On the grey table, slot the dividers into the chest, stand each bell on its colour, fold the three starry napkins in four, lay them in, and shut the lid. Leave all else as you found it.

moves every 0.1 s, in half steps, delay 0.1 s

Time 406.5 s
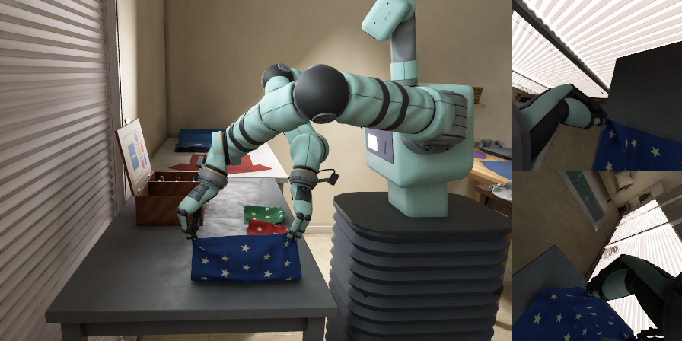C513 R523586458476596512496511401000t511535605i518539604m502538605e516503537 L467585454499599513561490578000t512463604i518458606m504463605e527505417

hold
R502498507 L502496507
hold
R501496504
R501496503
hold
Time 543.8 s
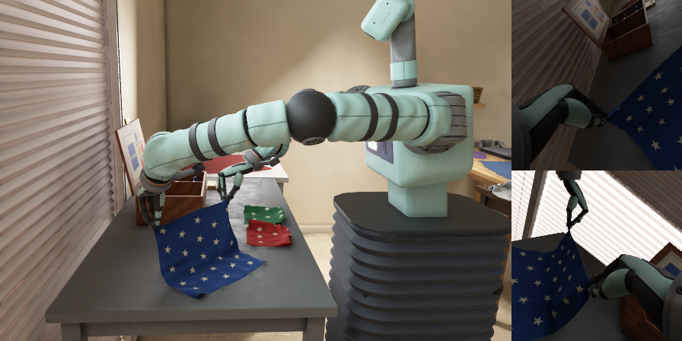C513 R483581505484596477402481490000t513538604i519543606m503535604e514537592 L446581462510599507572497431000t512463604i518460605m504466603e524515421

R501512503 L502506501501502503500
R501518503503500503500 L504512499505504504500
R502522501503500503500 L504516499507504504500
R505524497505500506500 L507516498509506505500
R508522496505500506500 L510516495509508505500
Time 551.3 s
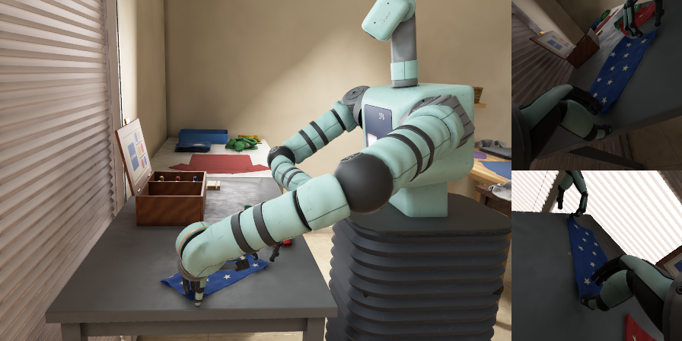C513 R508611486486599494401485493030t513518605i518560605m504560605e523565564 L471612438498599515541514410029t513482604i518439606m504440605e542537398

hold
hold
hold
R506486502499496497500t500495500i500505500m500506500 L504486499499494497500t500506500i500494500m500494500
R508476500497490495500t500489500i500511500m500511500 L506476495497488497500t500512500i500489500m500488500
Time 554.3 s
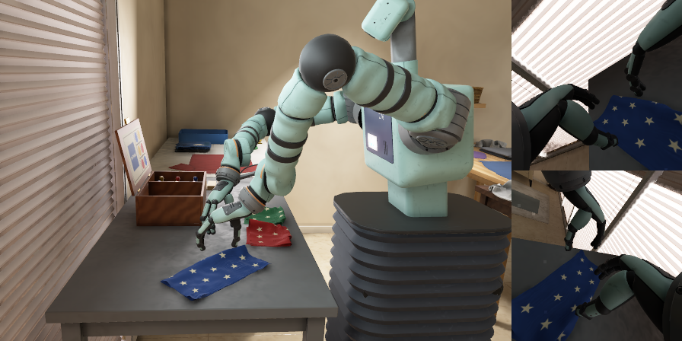C513 R480592486513598484437496422062t513502605i518576605m504576605e511537581 L482592461485598515593509535061t513498604i518423606m504424605e529493419

R464496487498482499500e496500465 L514496528503468497500e485524516
R468496488498486499500 L514496528505472497500e486530510
R472498489498488499500 L513498525504476499500e490540499
R478496491500490500500 L509498518503482499500e496548486
R488496492500494500500 L505498510503488499500e500548479
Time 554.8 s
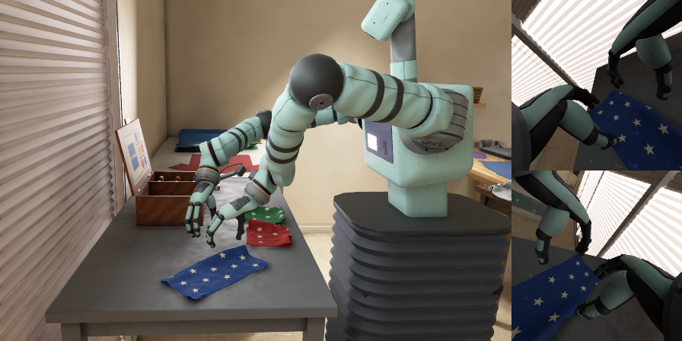C513 R471592482517597485449496414062t513502605i518576605m504576605e510538573 L485592468483597515581505559061t513498604i518423606m504424605e526501421

L505498504e501532484
Le499514496
R501494503499500502500 L501496503499500502500
hold
hold
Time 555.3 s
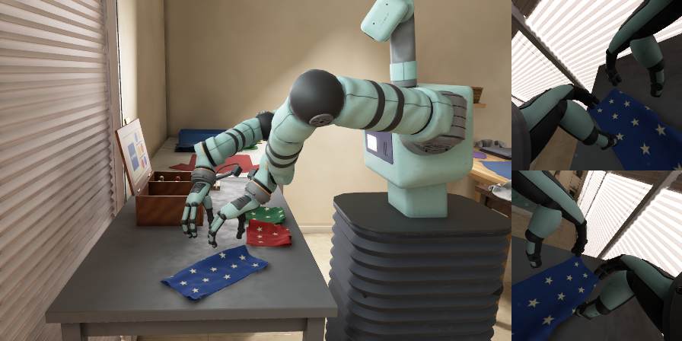C513 R470592481517597485450496413062t513502605i518576605m504576605e510539570 L485592468483597515578504562061t513498604i518423606m504424605e526507418

hold
hold
R502498501
L500498500
hold
L502498501
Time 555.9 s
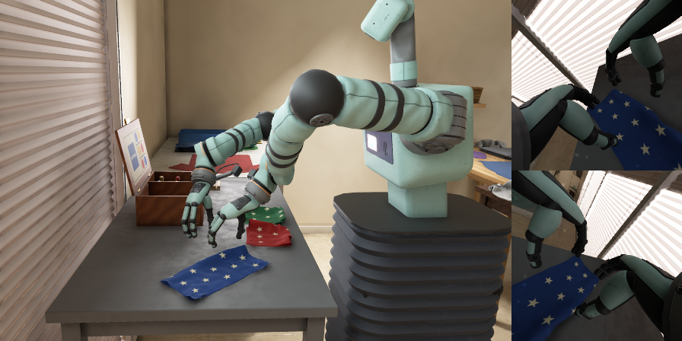C513 R470592481517597485450496413062t513502605i518576605m504576605e510539570 L485592468483597515578504562061t513498604i518423606m504424605e526507419

hold
hold
R504504501 L502504501
R504514501500502500500 L502514501500502500500
R504526501500504500500 L500526500500504500500e500534492
R504534501500504500500 L499532497500504500500e504554487
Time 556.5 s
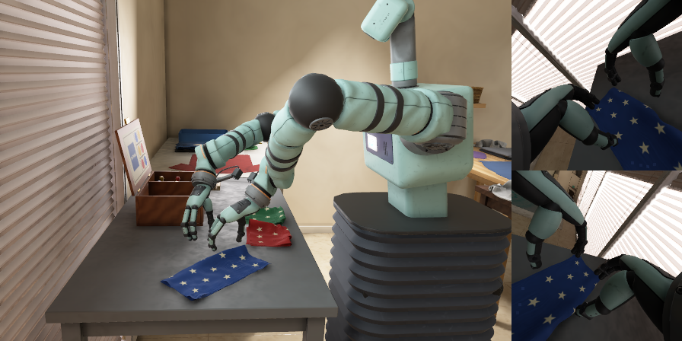C513 R470595481517597485450496414062t513502605i518576605m504576605e511540570 L485595468483597515579504561061t513498604i518423606m504424605e525509419

R506536500502504501500 L499536497500504500500e505558483
R506540500502506501500 L501540498500504500500e507558485
R504540499 L501538498e508556488
R506536500499502502500 L500536500502502501500e509556490
R506534502 L499534502e511554493
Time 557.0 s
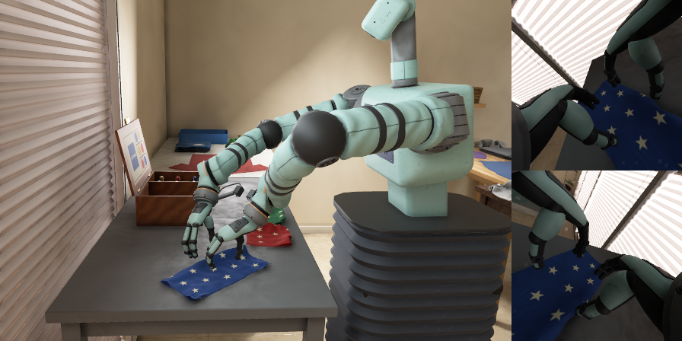C513 R470606481517597485446496416062t513502605i518576605m504576605e513545568 L484606468484598515581504559061t513498604i518423606m504424605e527523415

R504528501 L501530503e512550495
R504520501 L502522501499500502500e509538497
R504514501 L502512501e507528498
L501502503
hold
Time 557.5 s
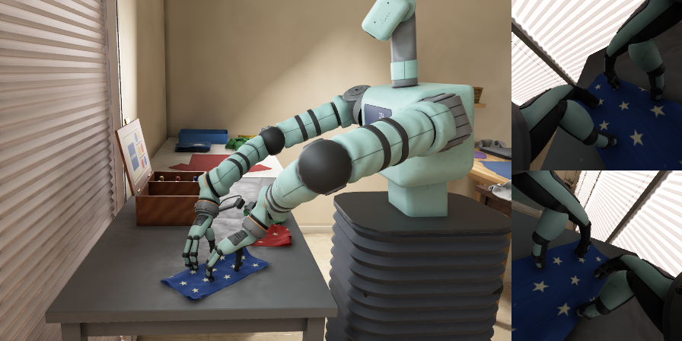C513 R471613481516598485446496416062t513502605i518576605m504576605e515550566 L484613468484597515581504559061t513498604i518423606m504424605e530535413

L502498501
hold
L502496501
hold
hold
hold
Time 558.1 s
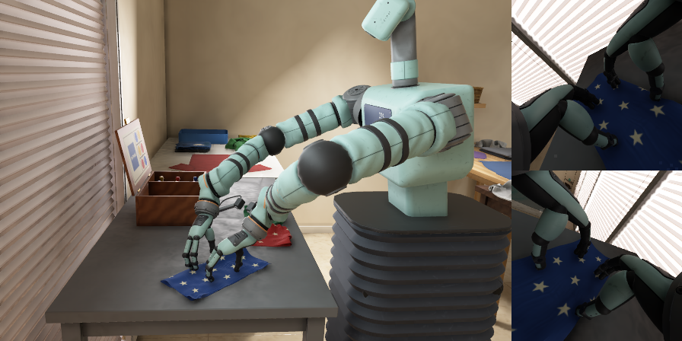C513 R471613481516598485446496416062t513502605i518576605m504576605e515550566 L484613468484597516581504559061t513498604i518423606m504424605e530535413

hold
R504500501 L501498503
R504502499 L501500503
R504502499 L502502501
R504504501 L502502501
R504504501 L501502503
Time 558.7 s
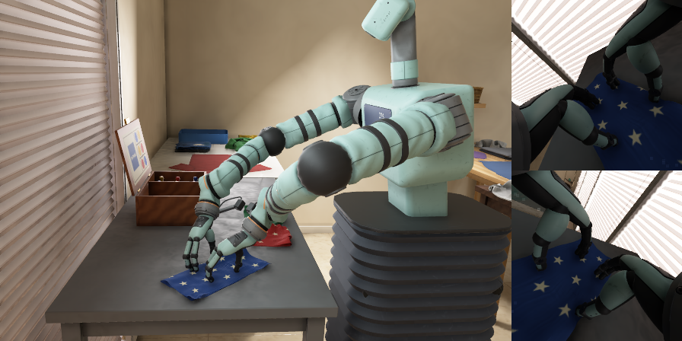C513 R471614480516598485446496416062t513502605i518576605m504576605e515550565 L484614468484597516581504559061t513498604i518423606m504424605e530536413

R504506501 L499502502
L500504500
R503504503
hold
hold
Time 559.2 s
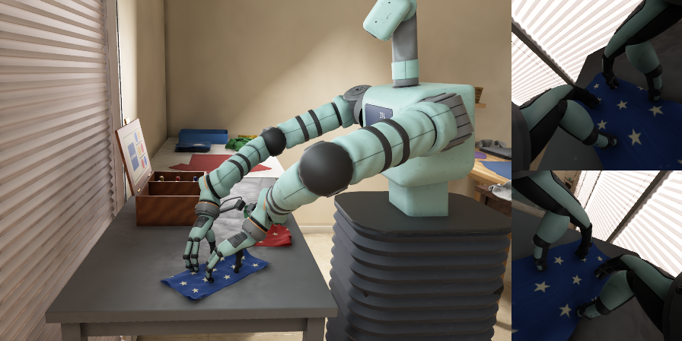C513 R471614480516598485446496416062t512502605i518576605m504576605e515550564 L484614468484597516581504558062t513498604i518423606m504424605e530536413

Lt500499501
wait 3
Rt500503500i500496500m500497500 Lt500498500i500502500m500503500
Rt500505500i500494500m500495500 L502502501t500497500i500504500m500505500
Ri500494500m500495500 Lm500505500
R502504501t500505500i500494500m500495500 Lt500497500i500504500m500505500
Rt500505500i500494500m500495500 Lt500496500i500504500m500505500
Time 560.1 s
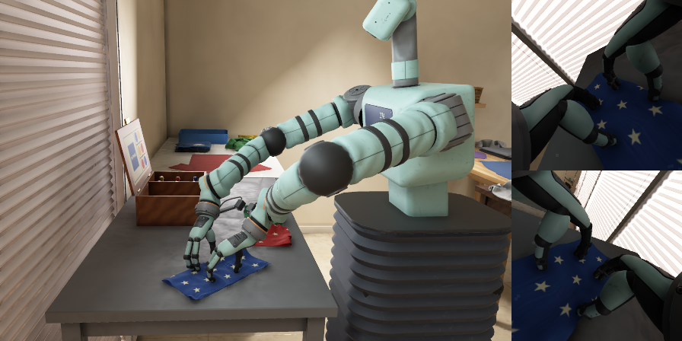C513 R471614481516598485446496416056t513503604i518570605m504573605e515551565 L484614468484597516581504558057t512497605i518427606m504428605e530536413

Rt500506500i500495500m500495500 L500504500i500504500m500505500
Rt500506500i500495500m500495500 Lt500496500i500504500m500505500
Rt500506500i500495500m500495500 L500502500i500505500m500505500
Rt500506500i500495500m500495500 Lt500495500i500505500m500505500
Rt499506500i500496500m500495500 Lt500495500i500505500m500505500
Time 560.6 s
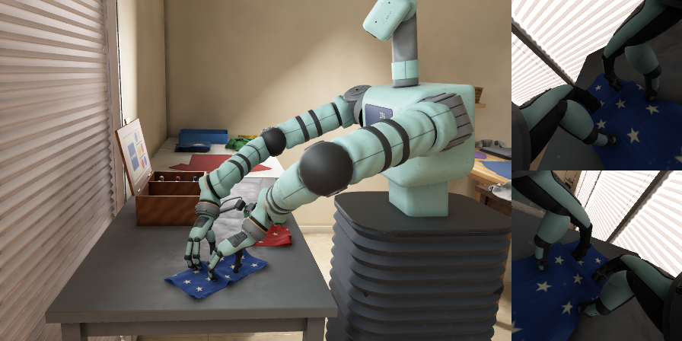C513 R471614480516598485446496416044t513507604i518561605m504566605e515551564 L484614468484597516581504558048t513495605i518434606m504435605e530536413

Rt499506500i500496500m500495500 Lt500495500i500506500m500505500
Rt499506500i500496500m499495500 Lt500495500i500506500m499505500
Rt499506500i500496500m499496500 L503504499t500494500i500506500m499505500
Rt499506500i500496500m499496500 Li500506500m500505500
Ri500496500m500496500 Lt499494500i500506500
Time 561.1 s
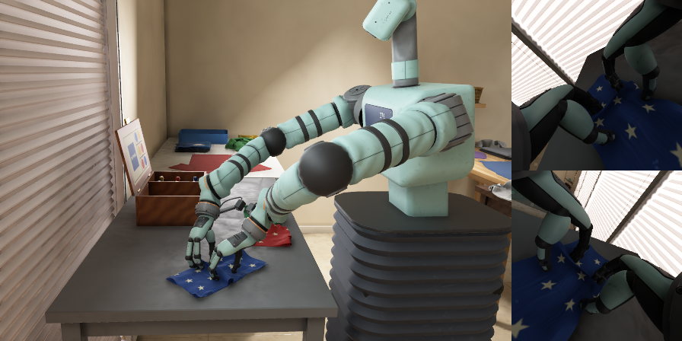C513 R471614480516598485446496416033t513513604i518555605m503560605e515551564 L484614468484597516581504558036t513491604i518443606m504441605e530536413

Rt499505500i500495500m500496500 Lt499494500i500506500m500505500
Rt499505500i500495500m500496500 Lt499494500i500506500
R501506503t499505500i500495500m500496500 Lt499494500i500506500m499504500
Rt499505500i500495500m500496500 Lt499494500i500507499m499504500
R501504503t499506500i500495500m500496500 Lt499494500i500507500m500504501
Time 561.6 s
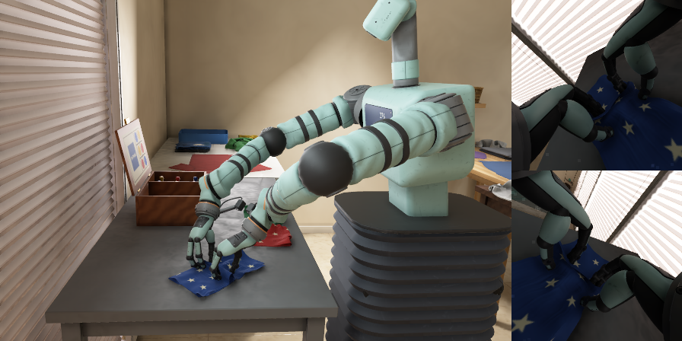C513 R471614480516598485446496416024t513516605i518549606m504555605e515551564 L484614468483597516581504558023t513485605i518452606m504446605e530536413

Rt499506500i500494500m500496501 Lt499494500i500506500m500504501
Rt499506500i500494500m500496501 Lt500493500i500506499m500505500
Rt500507500i500493499m500495500 L502504501t500493500i500506498m500505500
Rt500507500i500493498m500495500 Lt500493499m500505500
Rt500507500m499500500 Lt499493500m500504500
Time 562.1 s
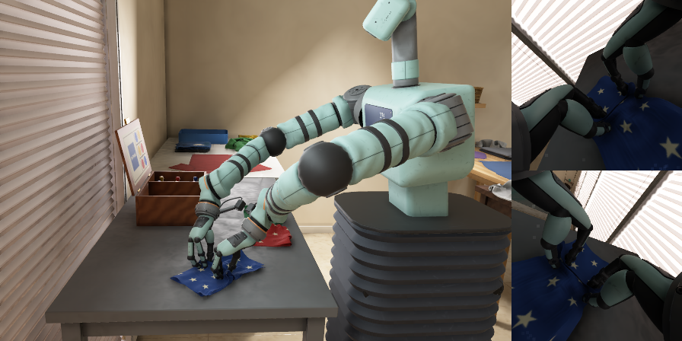C513 R471614480516598485446495416013t513522605i518543606m504550605e515551564 L484614468483597516581504558009t513477605i518460605m504452605e530536413

Rt500508499 Lt499493499m500504500
Rt500509499 Lt499494500m500504501
Rt500508498i499495498m500498500 Lt500493499m500504500
Rt501515495i498490496m500495499 Lt500493499m499499500
Rt501521492i497486493m500493498 Lt500495499i499500500m499501499
Rt502522492m500493498 Lt500490497i499505498m500503499
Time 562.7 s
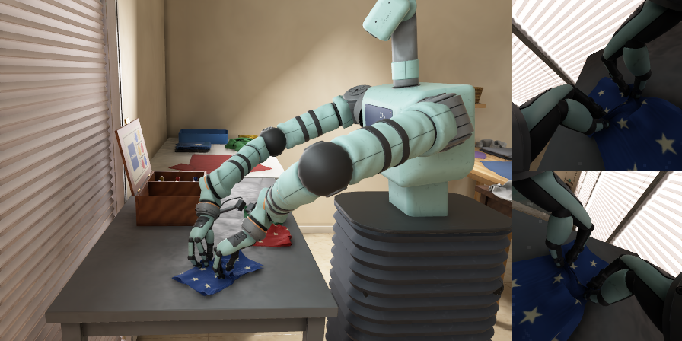C513 R471614480516598485446495416006t513527605i518540605m504549605e515551564 L483614468483597516581505558002t513472605i518459605m504456605e530536414

Rt502521492 Lt501483494i498509496m500506498
Lt502479492i498513494m501507497
Rt501521492
hold
hold
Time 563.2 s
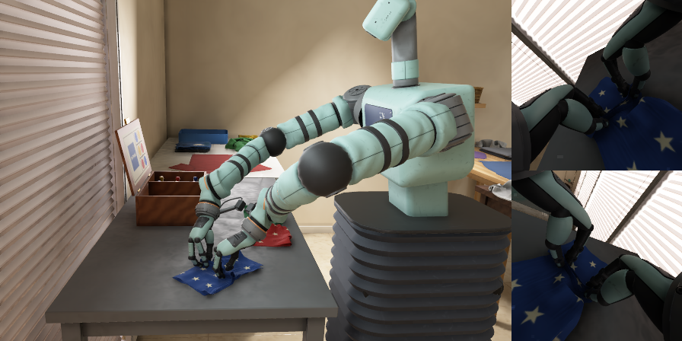C513 R471614480516597484446495416002t514528605i519541605m503545604e515551565 L484614468483597516581505558001t514471605i519458605m504457605e530536413

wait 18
R500496506 L503496499
R500486506 L503488499e507506492
R501472504 L502474501e510506486
R501460503500500500500t501520492m500497498 L504462499498502499500e506492487
R501456504 L506456500
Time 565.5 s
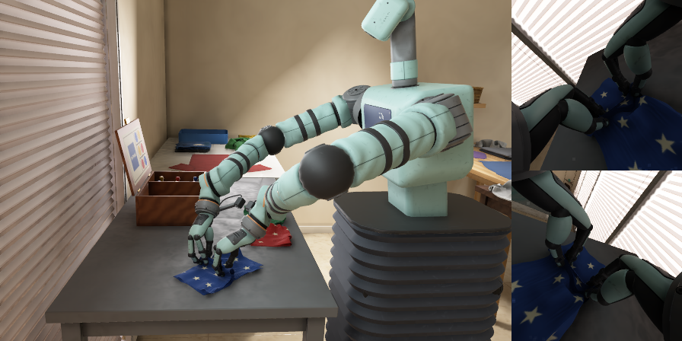C513 R471612480516597485446496416001t514529605i519541605m503544604e514549566 L483612468484597516581504559000t514470605i519458605m504457605e531537412

R500456506 L504454499
R501454504500502500500 L503456499t501480492
R501454504 L503456499
R501454504 L503454499500502500500
R501454504 L502454501
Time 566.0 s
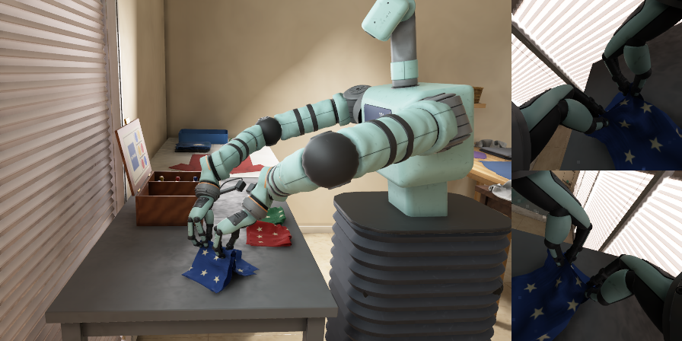C513 R471600480516597484445496417001t514529604i519541605m503544603e512542569 L484600468484597515581504558000t514470605i519458606m504457605e531531409

R501454504502502501500 L502454501
R501454504 L503456499499502497500e499468496
R501454504500504500500 L502454501499504497500e502468492
R502454507500508500500 L502454501500508500500e504470493
R503452511500510500500 L499454502500510500500e507472490
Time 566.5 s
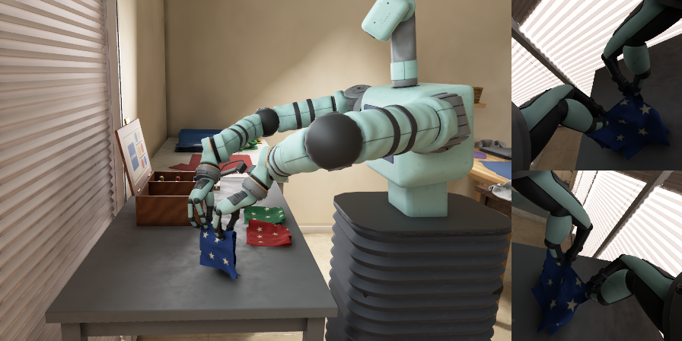C513 R471588480516597484443496418001t514529604i519541605m503544603e510535572 L483588468485598516583504556000t514470605i519458606m504457605e532523407

R504454514500512500500 L499454504500512500500e507476490
R503456516500514500500 L498456506500514500500
R503460518500514500500 L498460508500514500500
R502460520502516501500 L495462509500518500500
R504464522502520501500 L495466511500520500500
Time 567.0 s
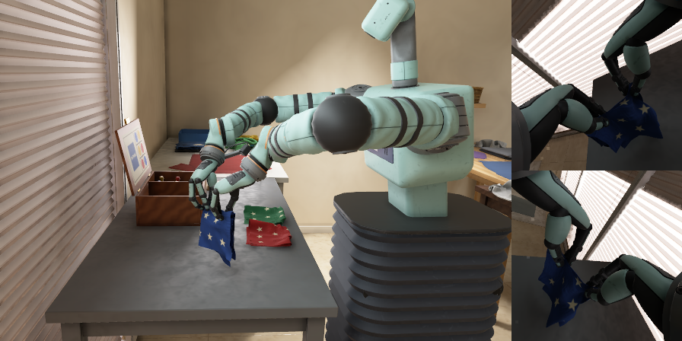C513 R472576484514597482433496426001t514529604i519541605m503544603e509525578 L482576470487597518590504544000t514470605i519458606m504457605e534515404

R503466524500522500500e502466521 L493468515500522500500
R504470528500522500500 L492470519500522500500
R503470532500520500500 L490470520500522500500
R500472534500520500500 L489470522500522500500
R500474534502522501500 L488472524500520500500
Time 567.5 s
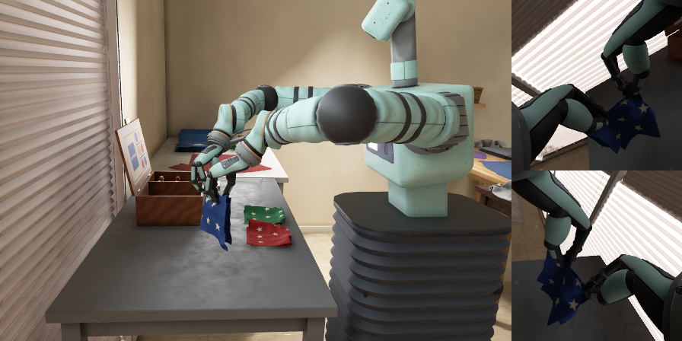C513 R472568490510597479419496441000t514530604i519541605m503544603e510517584 L480568474491598520597504525000t514470605i519458606m504457605e535512404

R499474531502522501500 L487474523500522500500
R497474530500522500500 L487474523500522500500
R498474533500520500500 L486474525500522500500
R496474534502520501500 L483474526499522502500
R494476534502522501500 L482476526501520503500
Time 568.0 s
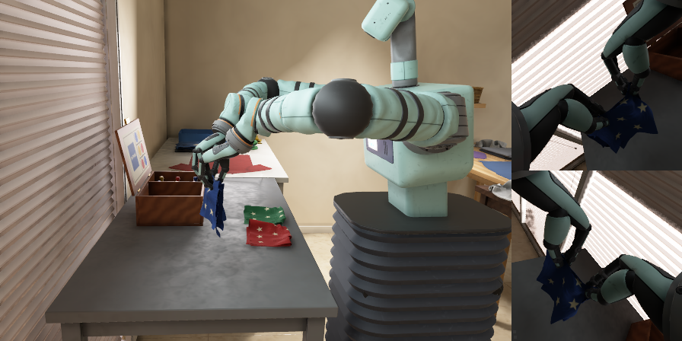C513 R471562498506597478409496459000t514530604i519541605m503544603e511511590 L476562481496598522600503505000t514470605i519458606m504457605e533510406

R495480530502520501500 L482480524502518501500
R496482528500516500500 L485482522500518500500
R498486520500512500500 L488486517500514500500
R500488515502508501500 L493490510500508500500
R500492508 L497494503
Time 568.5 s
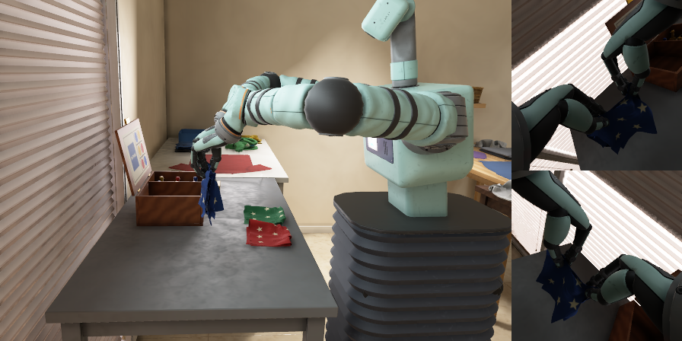C513 R470558505502597477404496473000t513530604i519541605m503544603e513508593 L471558487499597522599503489000t514470605i519458606m504457605e531510409

L500496500
R501498503500500500500
hold
hold
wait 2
B500497500
